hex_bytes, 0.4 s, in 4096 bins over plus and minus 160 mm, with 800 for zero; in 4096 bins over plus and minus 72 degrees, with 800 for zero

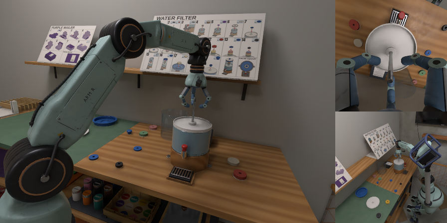R 127 205 767, 1 100 -2, -85 2 53, 49, tips 0 -33 133, 28 16 133, -28 16 133. Base. Camera 484, 2 29 96, 100 -5 0

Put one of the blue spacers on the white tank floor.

99092165A80F7FA80FA69800800800800800800800800800800800800
